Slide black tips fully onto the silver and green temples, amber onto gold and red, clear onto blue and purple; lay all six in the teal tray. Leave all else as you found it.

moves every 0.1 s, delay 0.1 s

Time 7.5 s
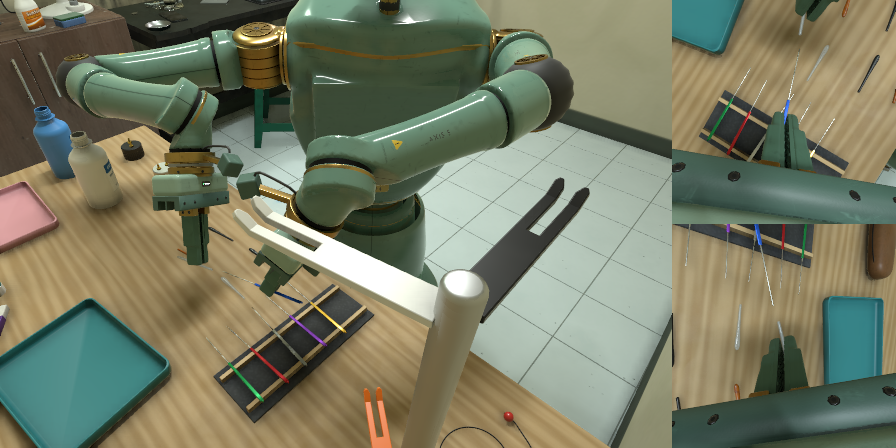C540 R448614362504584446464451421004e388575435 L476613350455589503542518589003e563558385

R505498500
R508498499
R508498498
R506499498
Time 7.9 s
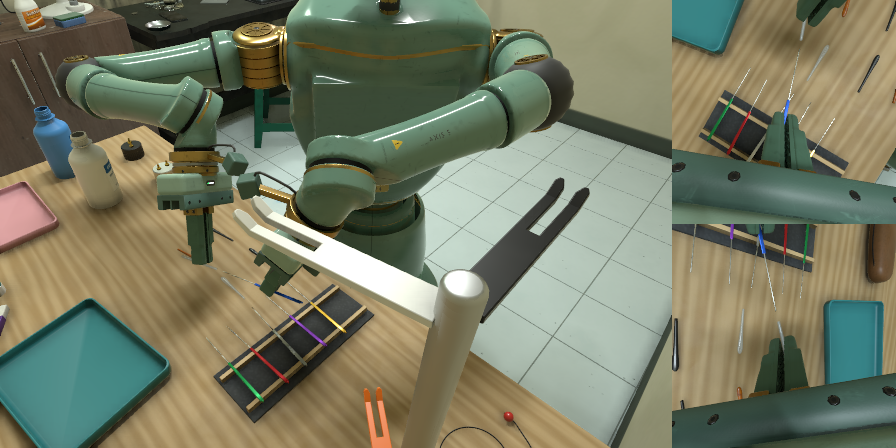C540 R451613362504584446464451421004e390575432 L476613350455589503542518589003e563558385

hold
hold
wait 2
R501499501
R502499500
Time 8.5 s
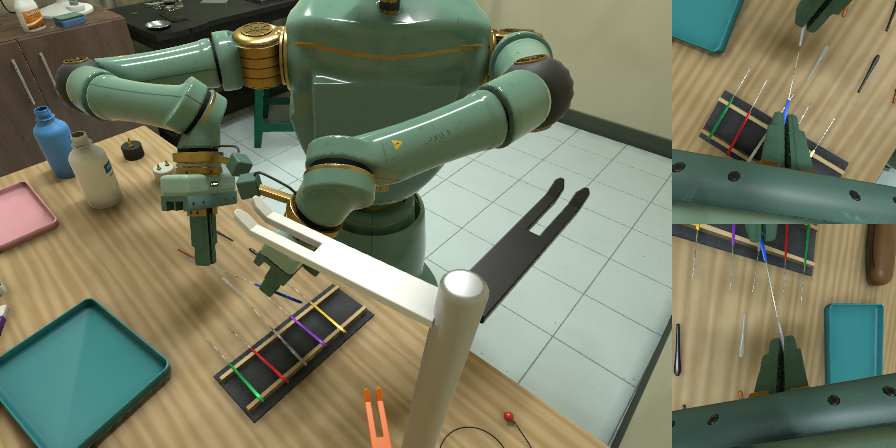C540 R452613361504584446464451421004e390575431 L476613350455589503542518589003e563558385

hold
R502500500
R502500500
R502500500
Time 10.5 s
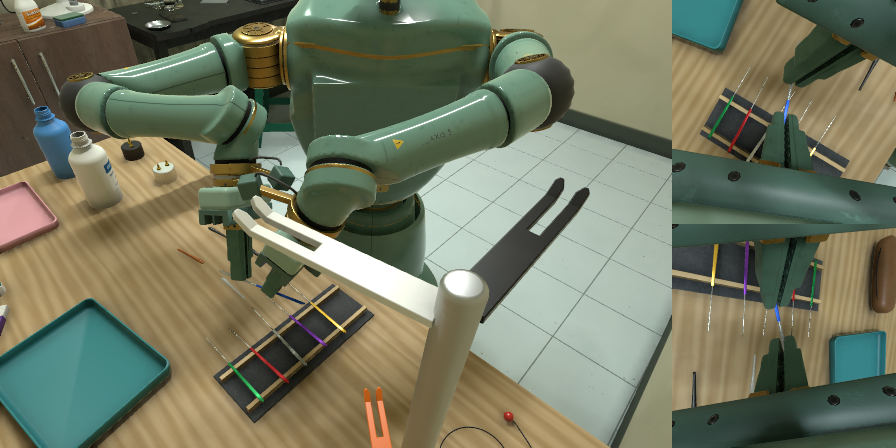C540 R466613354502584446463451421004e400576415 L477613349456590503541518589003e563557385

hold
R503499500
R504499499
R505499499
R505499499
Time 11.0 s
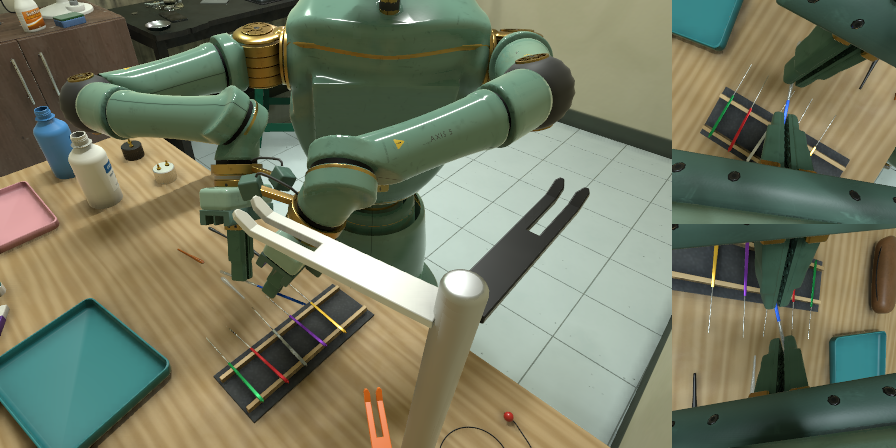C540 R467613354502584446463451421004e400576414 L477613349456590502541518589003e563557385

hold
R504499499
L495499504
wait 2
R502499500
R500499501
R499499502499499499500
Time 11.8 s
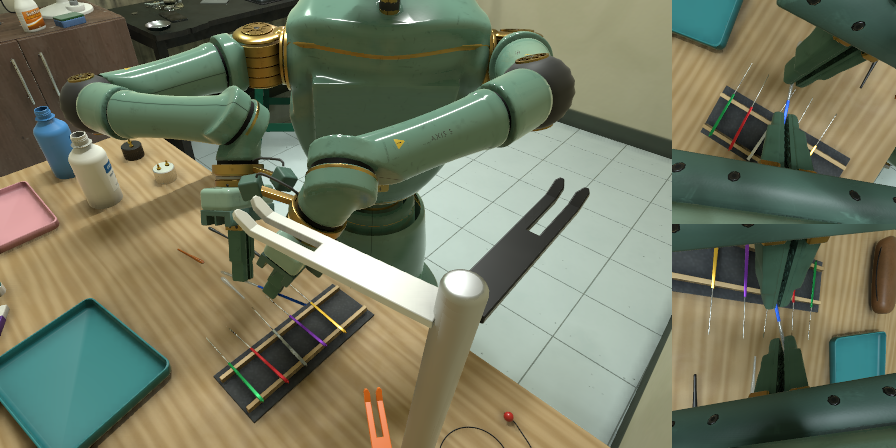C540 R467613354502584446463451421004e400576415 L477613349456590502541518589003e563557385

R498499502
hold
R500500501
hold
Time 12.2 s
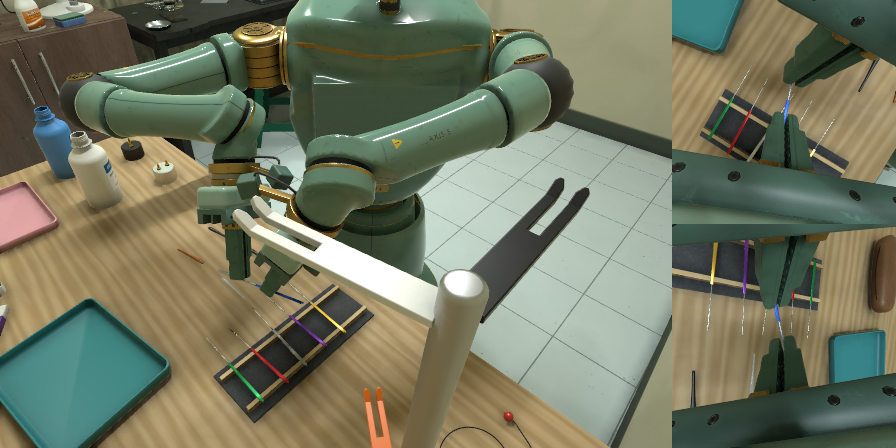C540 R466613355503584446463450421004e399576416 L476613349455589503541518589003e563557385

hold
R500499501
hold
R499499501
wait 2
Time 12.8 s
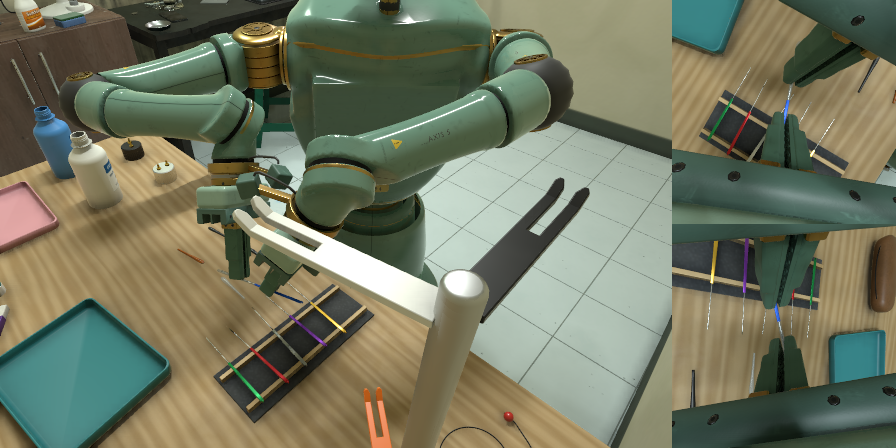C540 R465613355503584446464450421004e399576416 L476613350455589503541518589003e563558385

hold
L500499500500500500519
hold
hold
hold
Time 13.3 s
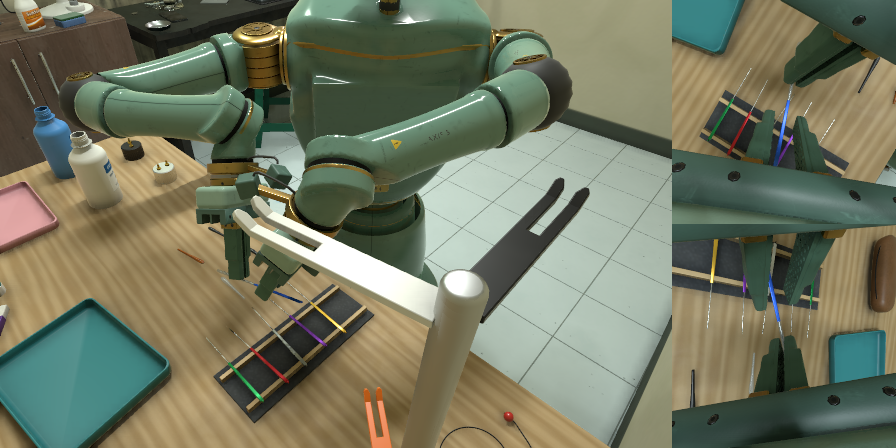C540 R465613355503584446464450421004e399576416 L476613349455589503541518589022e563558385

L501500501
hold
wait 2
L508490498
L517482497500501500509
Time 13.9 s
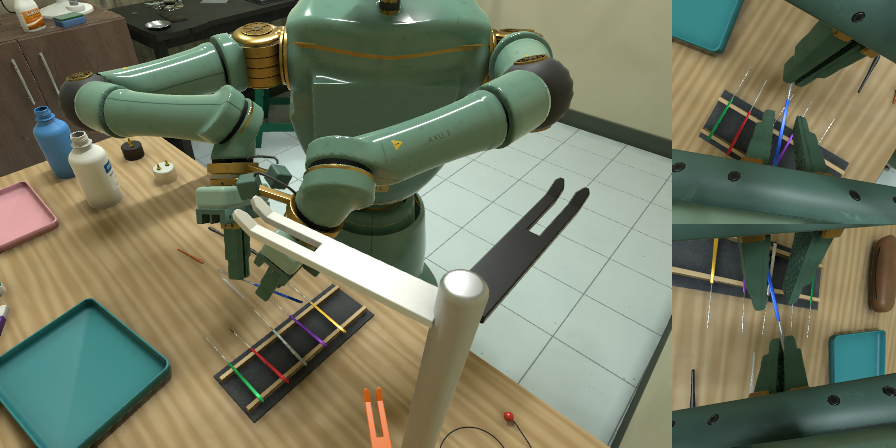C540 R465613355503584446464450421004e399576416 L476613350455589503542518589022e564557385

R501499501 L526481500498509501500
R500499501 L531490504496517502507
R495499498 L530512506496520503500
R488499494501501500500 L525534507496519503500
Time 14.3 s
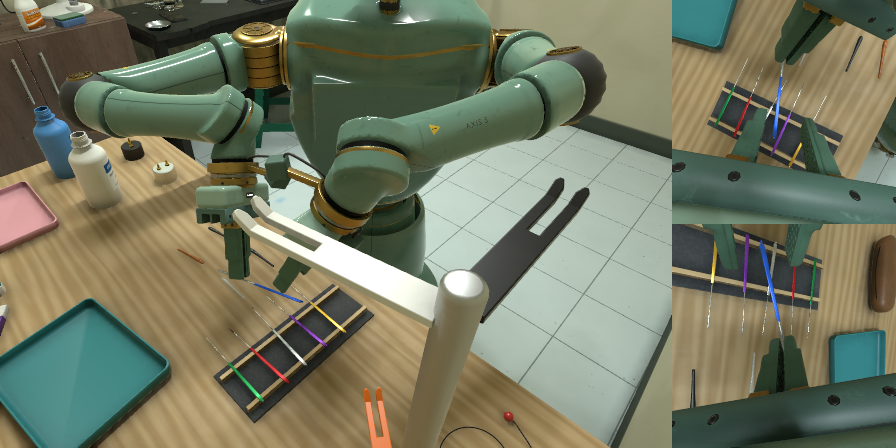C540 R465613355503584446464450421004e398576417 L488607350454588506554523581038e577557383

R476500488503502499500 L516537506497514503500
R464499483504503498500 L510526504499509502500
R453498479505504497500 L505513503
R448498476506504496500 L502504502500501500503
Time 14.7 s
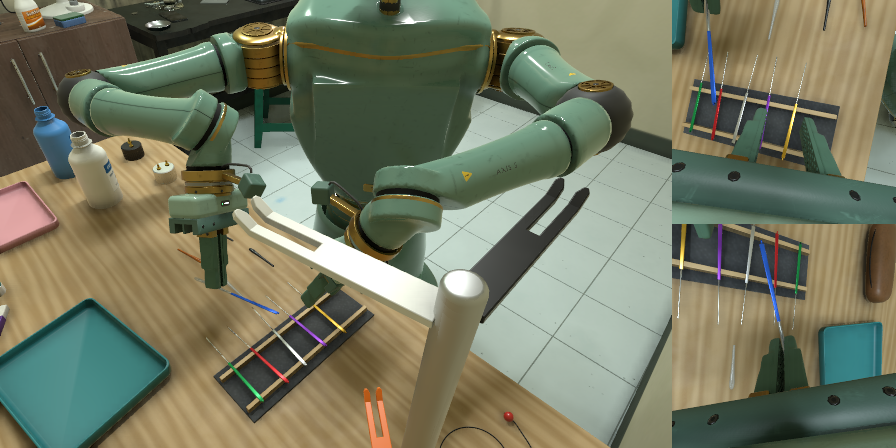C540 R453613348503586450460455420004e395576422 L494621352452587512567527569038e583566381

R446498475506504496500
R445498475506504497500 L500499500
R446498474505504497500
R446497474505505497500
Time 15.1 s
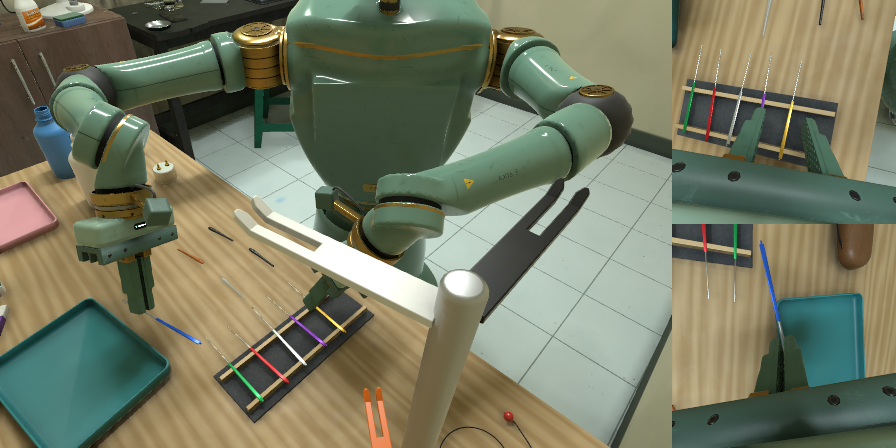C540 R430612337506591458453466419004e394575423 L494621352452587512567528569041e583566381

R446497474505505497500
R448497475505504497500
R455498478505504498500
R464498483504503499500
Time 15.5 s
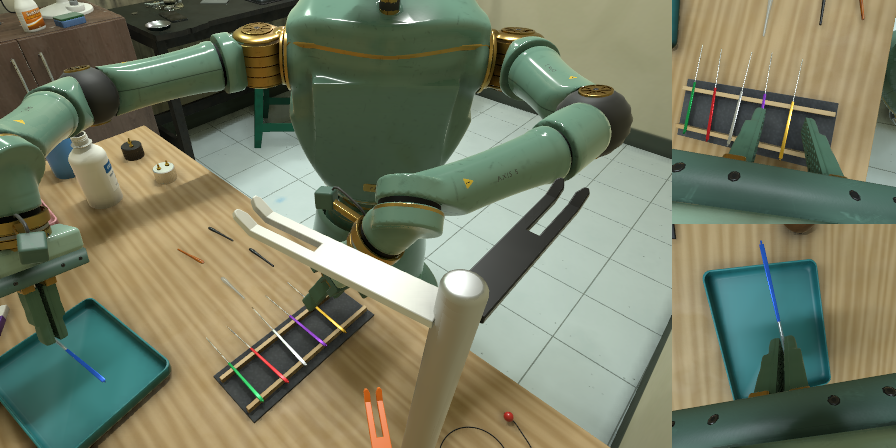C540 R408612325509593466447476419004e400573414 L494621352452587512567527569041e583566381

R477498489502502500500
R487498494501501500500
R494498497
hold
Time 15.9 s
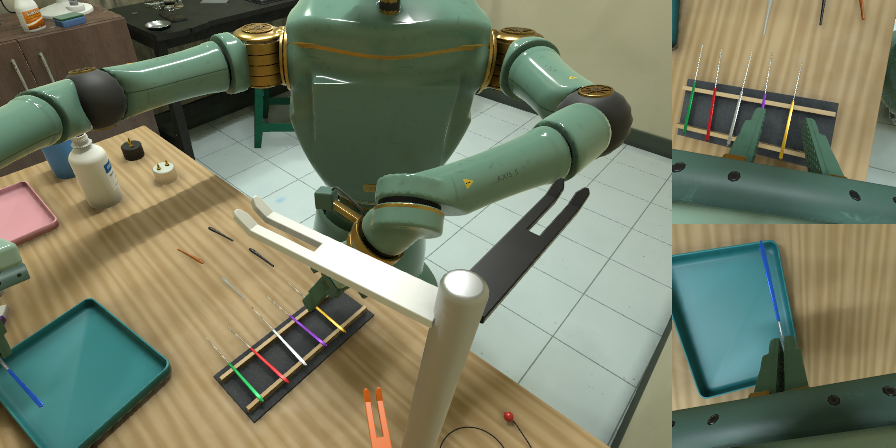C540 R399611320510594469444479420004e406571408 L494621352452587512567527569041e583566381

hold
hold
hold
R501510502500501500500 L500508502500501500474
R501523502500502500500 L500516502499501500472
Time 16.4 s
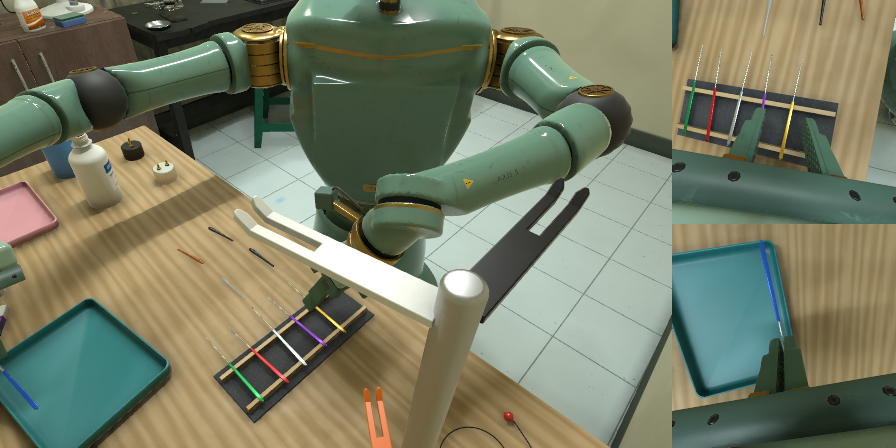C540 R399612320510594469444479420004e405572409 L494621352452587512568528568038e583567381

R501533502 L500518502
R501536503500502500500 L500515501
R501530503 L500508501
R500521502
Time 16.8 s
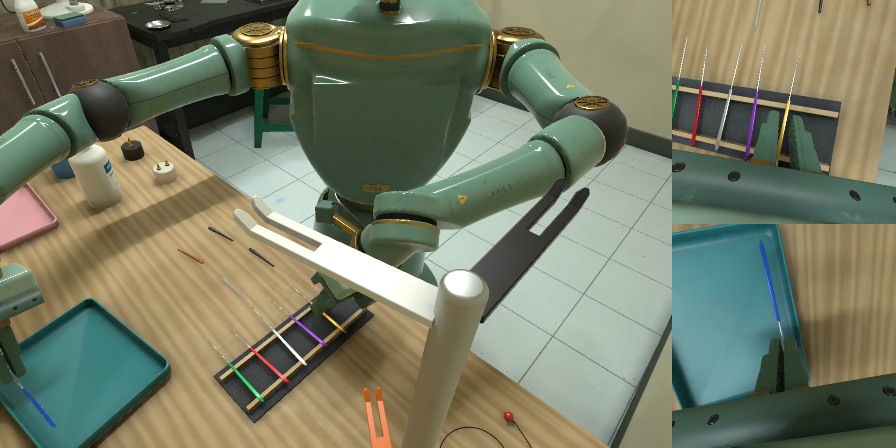C540 R399626321509595469442479421004e404579410 L494629352452587512568528568013e583570381

R500510501
hold
hold
R500499501500500500510 L500500500500500500487
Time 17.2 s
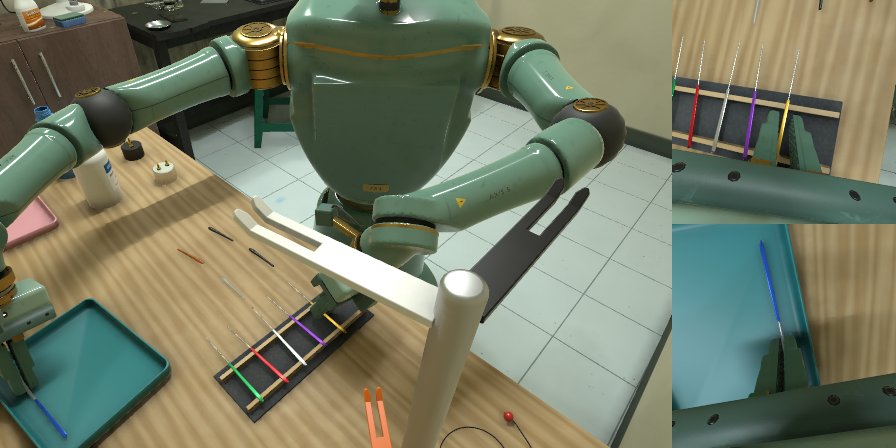C540 R399630321509595469442479421004e404580411 L494629353452587512568528568013e583570381

R500499501500500500508
R500500501 L500499501
hold
hold
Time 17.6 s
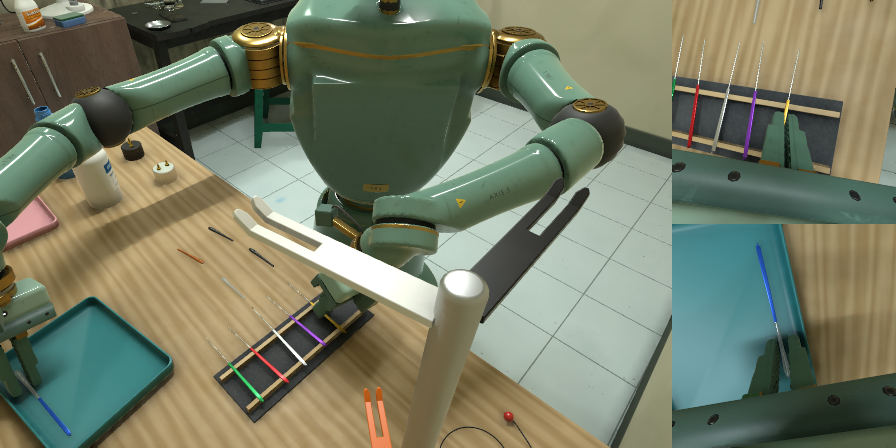C540 R399630321509595469442479421012e404580411 L494629353452587512568528568003e582570381

hold
Re499496501
Re498492501
Re499489501
Re500489500
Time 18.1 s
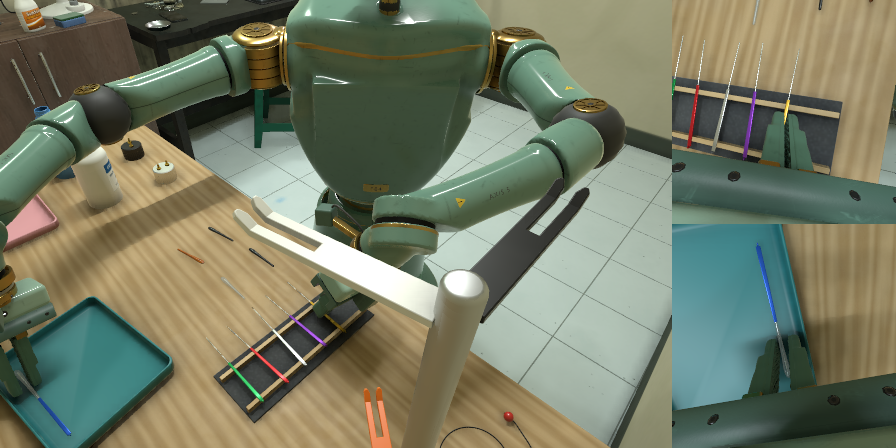C540 R399630321509595469442479421012e403577411 L494629353452587512568528568003e583570381

Re500489500
Re500489500
hold
hold
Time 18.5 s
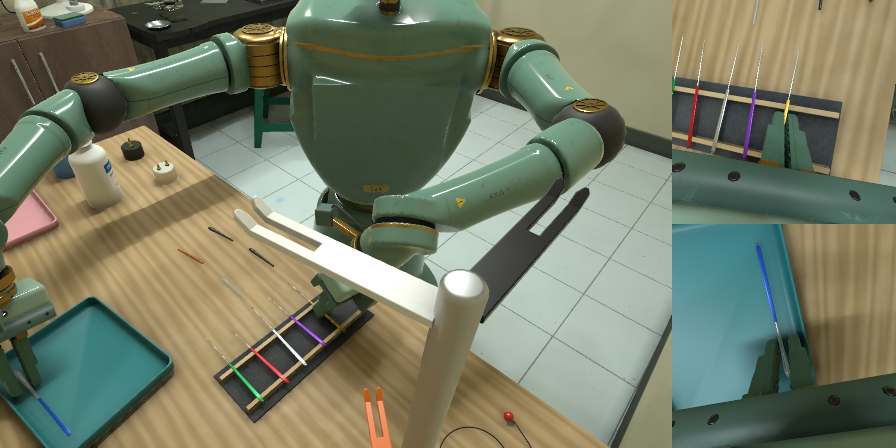C540 R399630321509595469442479421012e403573411 L494629353452587512568528568003e583570381

hold
R501489501500501500500 L500489500
R502478504500505500503 L497478500501498499500
R506477511500515499500 L486472498502491498500
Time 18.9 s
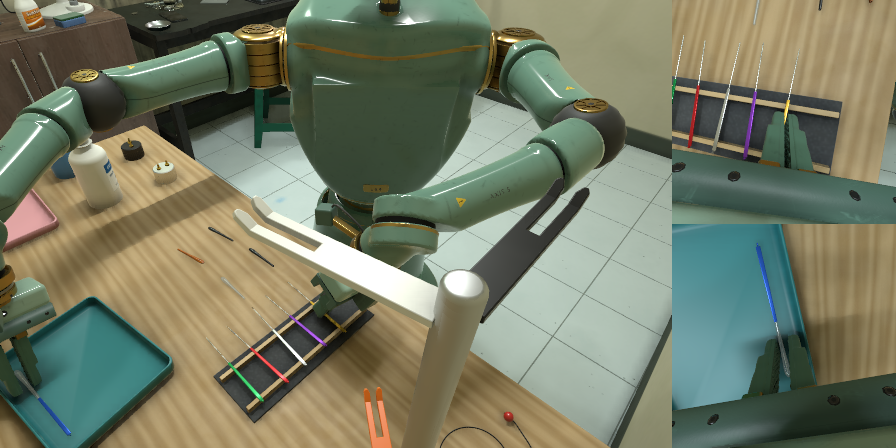C540 R399627321508595469441479422012e402571412 L494626352452587512568528568003e582568381

R510486518501526499500 L473473497503485497500
R512495521501531498500 L466478496504482496500
R513498522501533498504 L467483496504481497500
R513500522501533498500 L474488496503485498500
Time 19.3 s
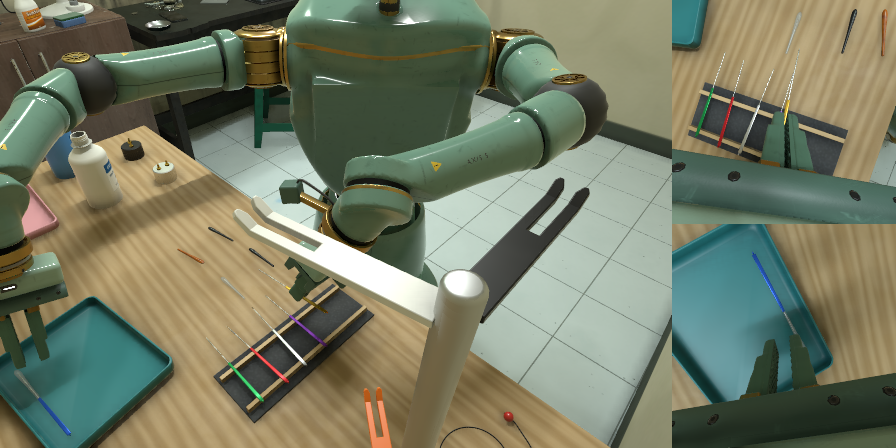C540 R403622329498595468416482450019e396568420 L482616351455589507553520583003e568561383

R514500522501533498503e495495510 L483492497502490499500
R514501523501533497500e496495508 L492496499
R514500523500533497500 L498498501500498500500
R513500523500533498500
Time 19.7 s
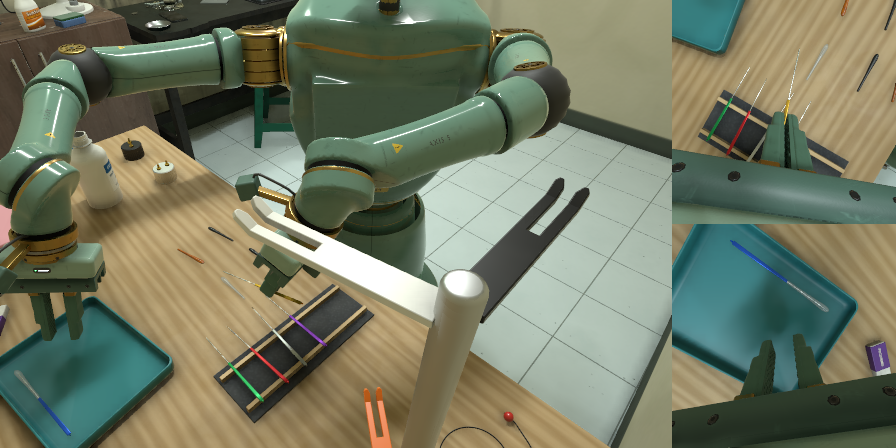C540 R409623339487595473401485495022e394567423 L476613350455589504542517589003e562559384

R513500523500533498504 L500499500
R514500523500533497500
R515500523499533498500
R515500523499533498500
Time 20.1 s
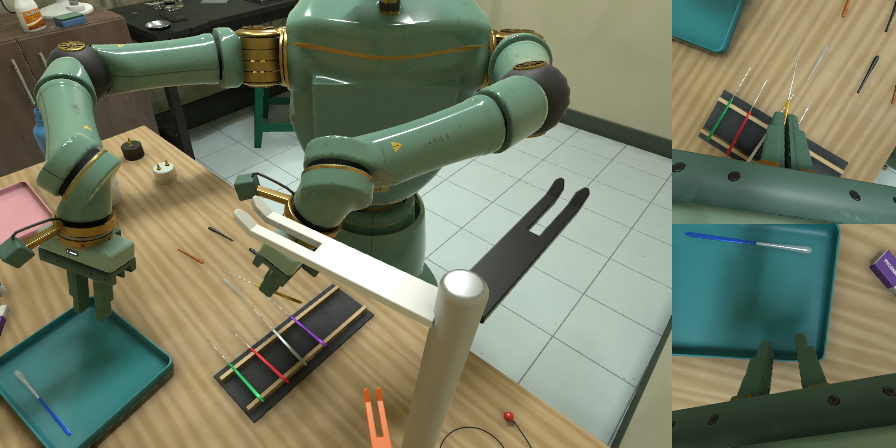C540 R414623349479596481410489542026e394567425 L476613349455589504542517589003e562559385

R514501524499533498505
R514501524499533498500
R515501524499533498500
R515500523498533499500
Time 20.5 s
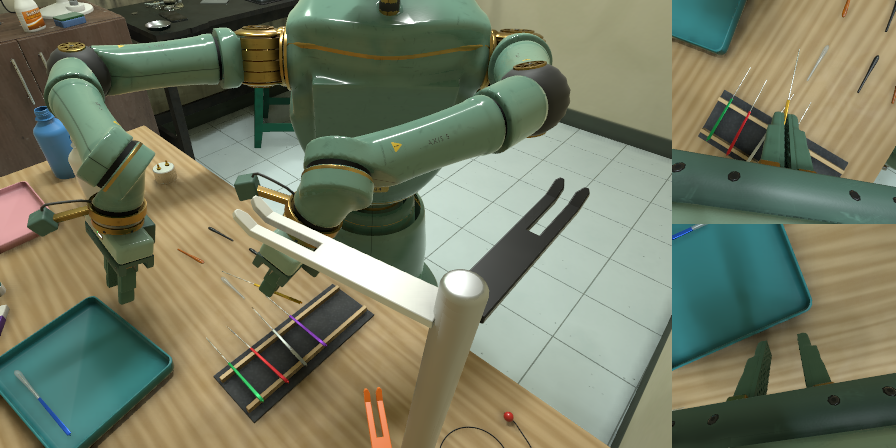C540 R420624359475596490440493580031e393567425 L476613349455589504542517589003e562559385

R515500523498533499504e501499498
R515501524499533499500
R515501524499533499503
R516500523498533500500
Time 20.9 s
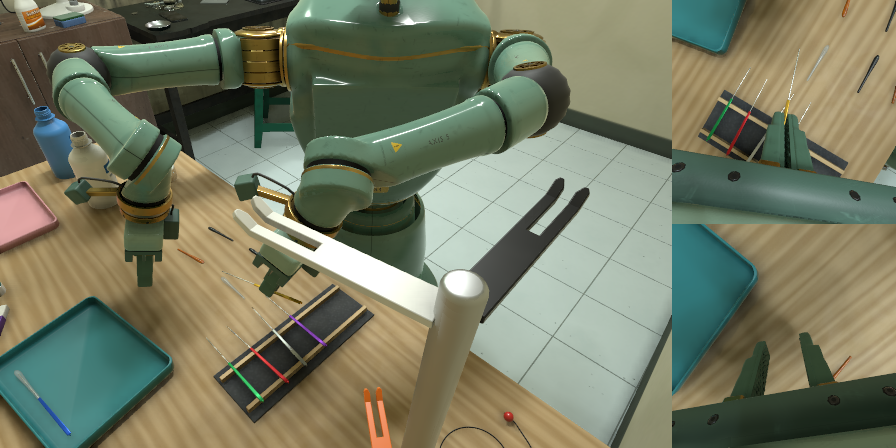C540 R426624369474596500485496599038e394568424 L476613349455589504542517589003e563559384

R515500523498533500500
R515500522498531500500
R513501521499528500500
R510500515499520500500
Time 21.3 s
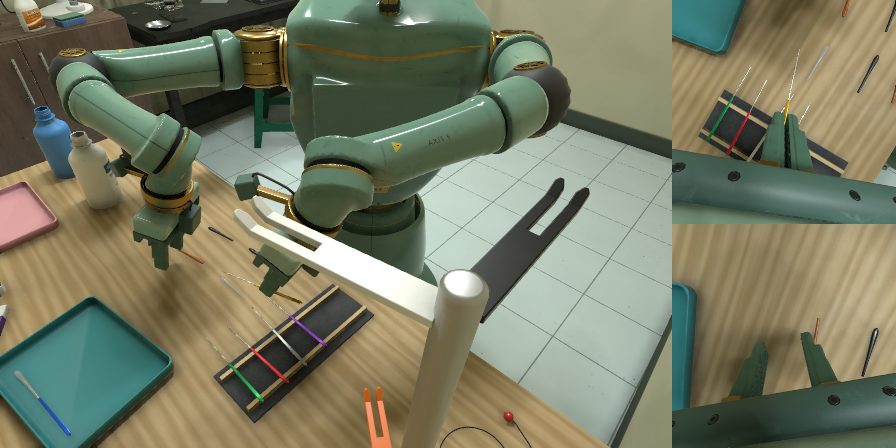C540 R432625378476597509531500595038e393570424 L476613349455589504542517589003e562560384

R506500509500512500503
R504500505500508500500
R503500505500506500500
R502499503500503500500
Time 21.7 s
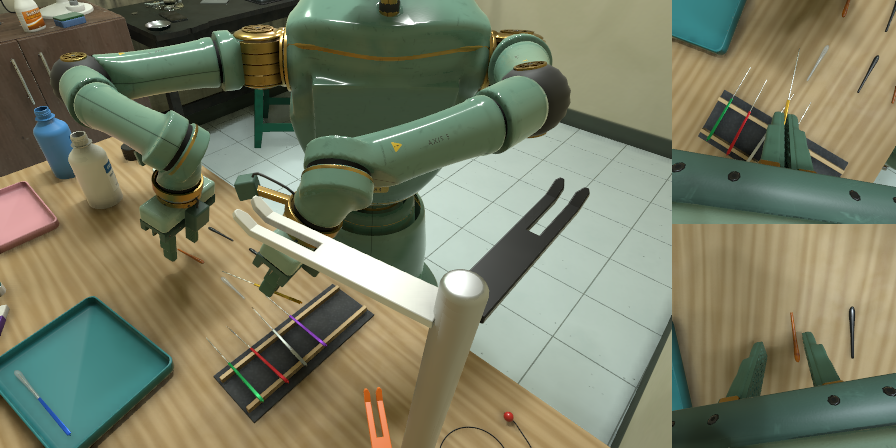C540 R434625382477597512548500588041e393571425 L476613349455589504542517589003e562560384

hold
hold
R500500501
hold
hold
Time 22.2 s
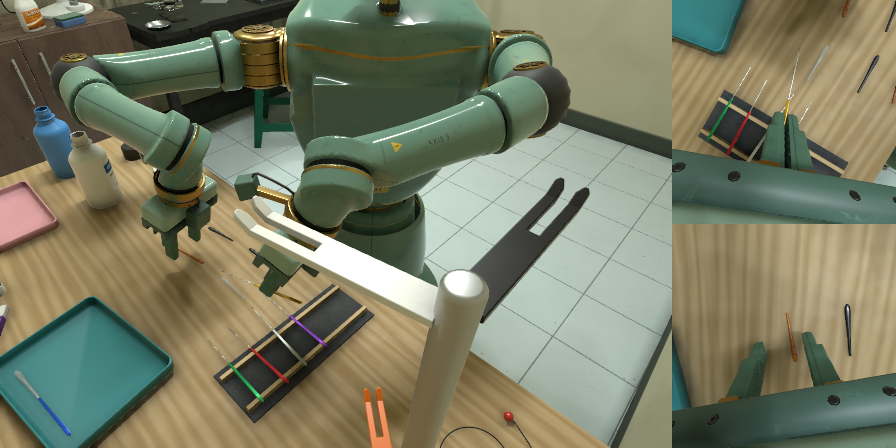C540 R435625383478597513550500587041e393571425 L476613349455589504542517589003e562560384

R500504505500501500474
R499508508500502500500
R499510507500502500500
R500511503
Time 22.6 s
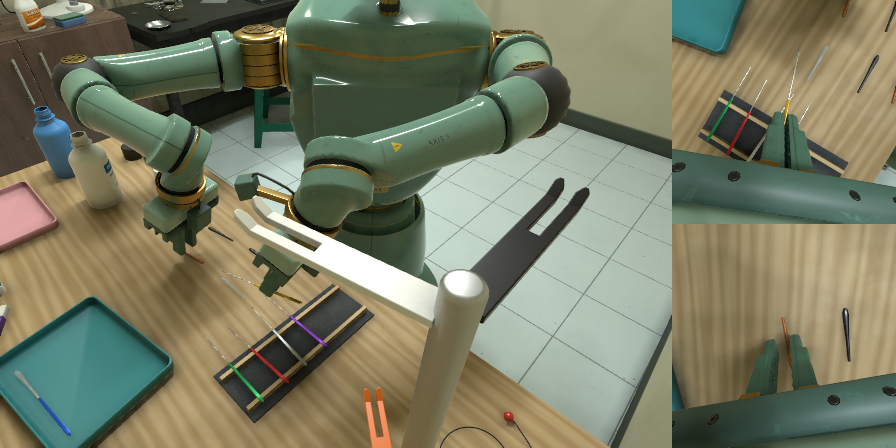C540 R434628385478597513552500586015e392573426 L476613349455589504542517589003e562560384

R501511501
R500509501
R500505501
hold
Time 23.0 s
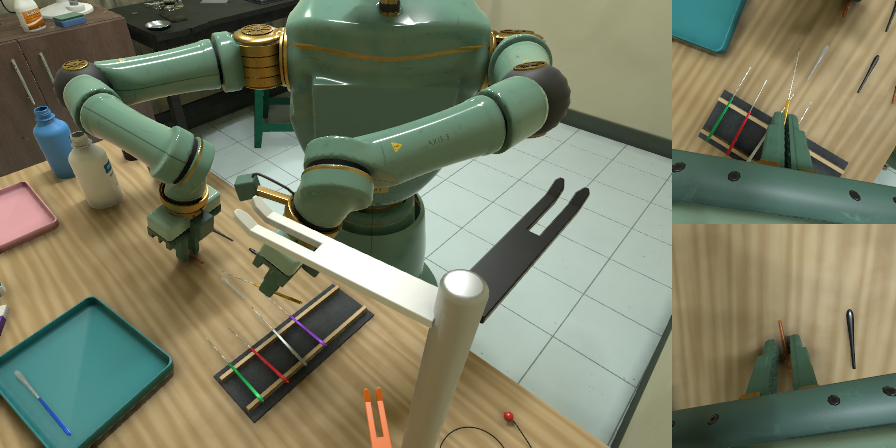C540 R434632385478597513552500586015e392575426 L476613349455589504542517589003e562560384

hold
R500500500500500500485
hold
hold
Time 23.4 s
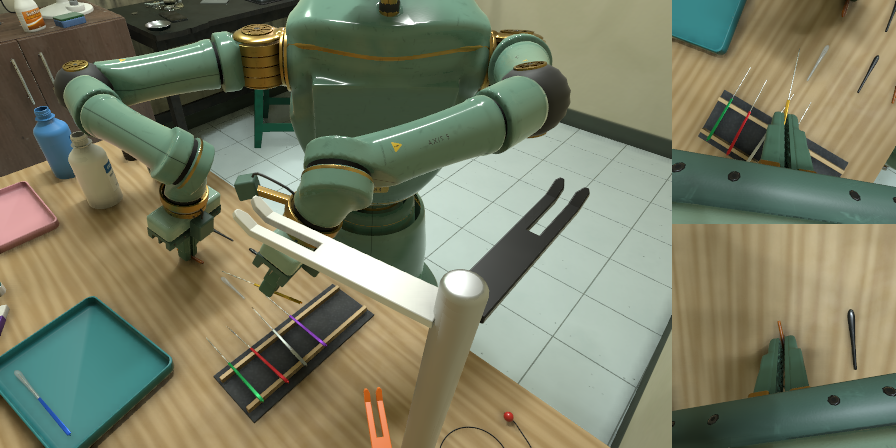C540 R434632385478597513552500586004e392575426 L476613349455589504542517589003e562560384

hold
hold
hold
R501487501500499500500
R501476500501496500500
